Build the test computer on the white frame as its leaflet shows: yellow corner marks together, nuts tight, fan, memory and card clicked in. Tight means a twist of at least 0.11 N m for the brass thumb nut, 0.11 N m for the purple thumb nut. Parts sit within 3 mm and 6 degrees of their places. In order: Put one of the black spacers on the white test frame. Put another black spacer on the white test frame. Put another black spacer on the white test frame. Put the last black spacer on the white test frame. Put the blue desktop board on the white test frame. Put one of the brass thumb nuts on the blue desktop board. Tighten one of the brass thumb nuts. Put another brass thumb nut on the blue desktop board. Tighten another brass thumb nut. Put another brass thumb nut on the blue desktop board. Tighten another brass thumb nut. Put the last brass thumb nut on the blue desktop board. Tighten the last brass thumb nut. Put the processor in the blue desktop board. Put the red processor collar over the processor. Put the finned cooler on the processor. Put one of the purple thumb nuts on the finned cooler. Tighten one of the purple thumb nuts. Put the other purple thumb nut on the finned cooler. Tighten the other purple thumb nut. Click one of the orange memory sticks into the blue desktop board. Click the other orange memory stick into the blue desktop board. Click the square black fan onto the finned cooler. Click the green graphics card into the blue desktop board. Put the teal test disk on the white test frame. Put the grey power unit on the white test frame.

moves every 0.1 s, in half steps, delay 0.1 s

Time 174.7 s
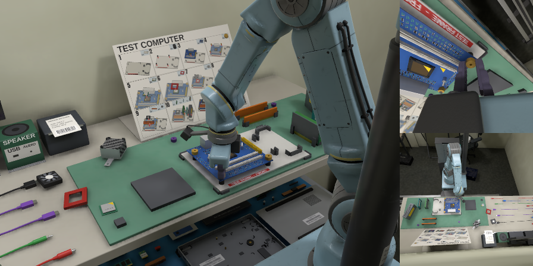C530 R509647449500600500485500401017e541530410

R495500503500444500500
R494500500500418500500
R490500497500400500500
R491500496500394500500
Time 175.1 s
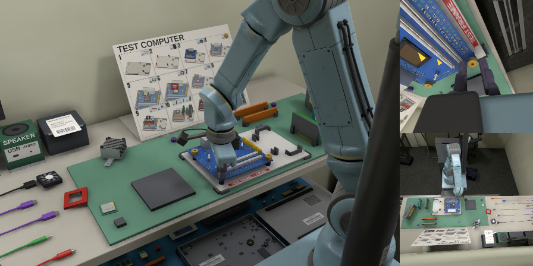C530 R508647450500600500525500403022e542530412

R491500494500394500500
R494500492500392500500
R496500491500390500500
R499500489500392500500
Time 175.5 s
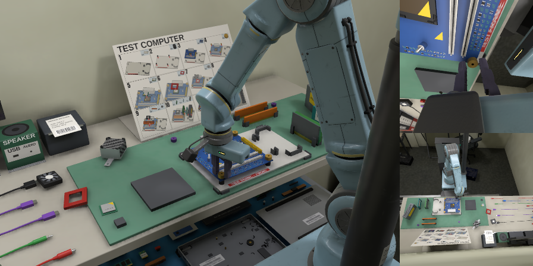C530 R506647448500600500592500461022e545530416

R499500489500392500500
R501500490500392500500
R504500491500392500500
R506500491500390500500
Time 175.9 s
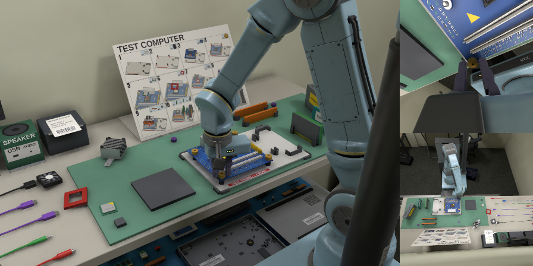C530 R506647446499600500595500533022e547530417

R506500491500392500500e521500516
R508500494500392500500
R511500497500394500500
R511500499500392500500
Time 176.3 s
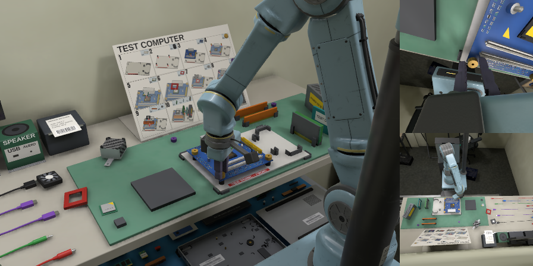C530 R508646445499600500530500596022e552530421

R510500501500390500500
R510500503500394500500
R509500504500392500500
R509500506500392500500
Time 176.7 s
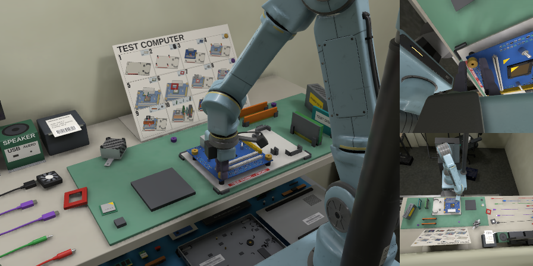C530 R510647445499600500459500591022e555530424

R506500508500392500500
R506500510500392500500
R503500511500394500500e524510535
R501500511500392500500
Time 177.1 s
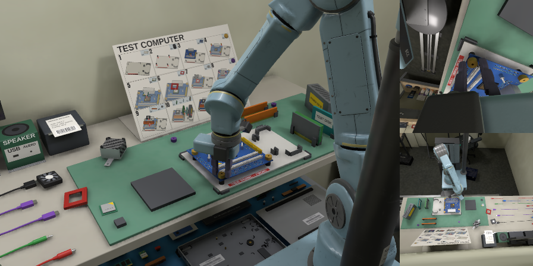C530 R511646446500600500402500520022e561532430

R497502510500394500500
R496502507500412500500
R495500505498432499489
R496500501498462499500
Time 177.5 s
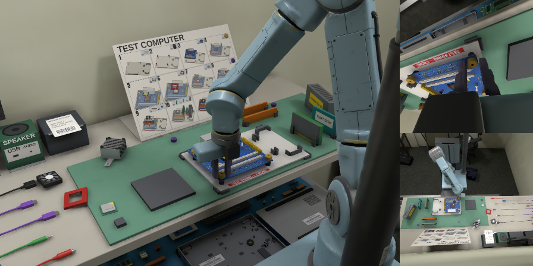C530 R511647448499600500414499449022e565534437

R498500499500494500500
R502500499500528500500
R503500497500556500500
R503500495500582500493
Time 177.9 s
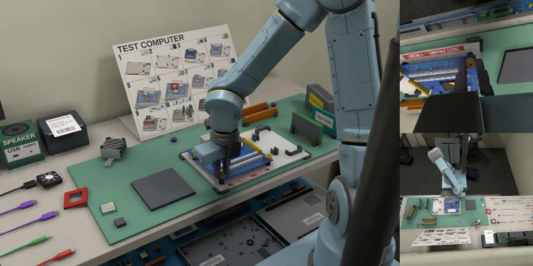C530 R510646448499600499415499448016e564534437

R502500492500602500500
R502500492500608500500
R500500492500610500500
R498500491500608500500
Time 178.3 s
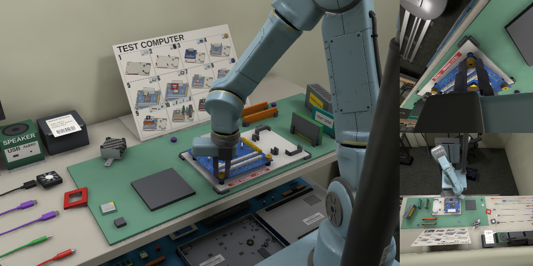C530 R511647447499600499403499526016e560531429

R496500493501610498500
R495500495501610498500
R493500494500612500500
R493500496500610500500
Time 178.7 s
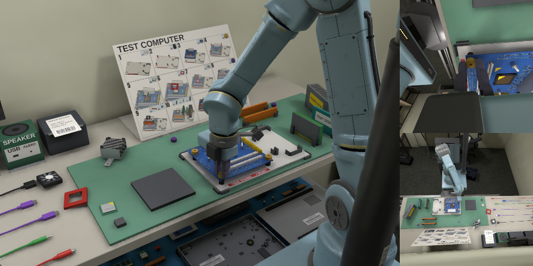C530 R510647445499600500445500584016e556530425

R492500498500606500500
R492500500500608500500
R491500502500610500500
R493500502500610500500
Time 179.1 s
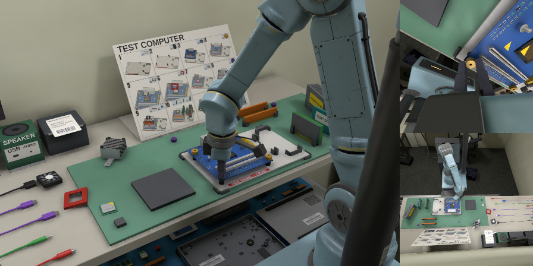C530 R508647445499600500525500597016e552530421

R493500504500608500500
R495500505500608500500
R496500507500608500500
R498500508500608500500
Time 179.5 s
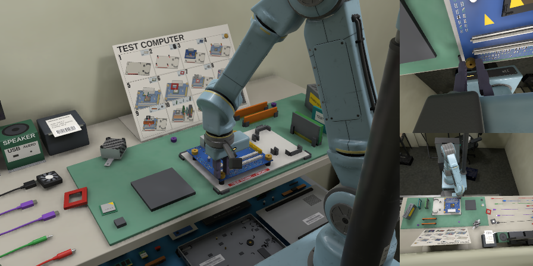C530 R507647446500600501593500536016e547530417

R498500508500608500500
R500500508500606500500
R502500509499608502500
R504500507499610502500
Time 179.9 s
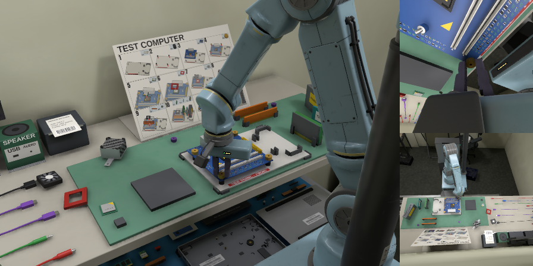C530 R507647448500600501590500456016e544530415

R505500505500608500500
R507500506500608500500
R507500504500606500500
R506500502500590500500
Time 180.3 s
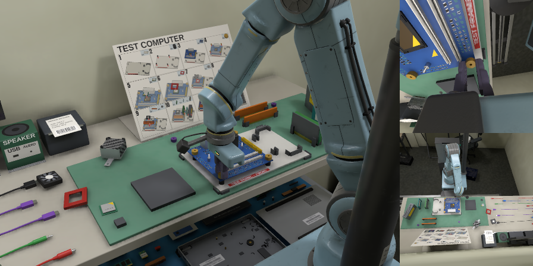C530 R508647449500600500537500407016e543530413

R506500502500568500500
R504500501500538500500
hold
R500500500500502500500
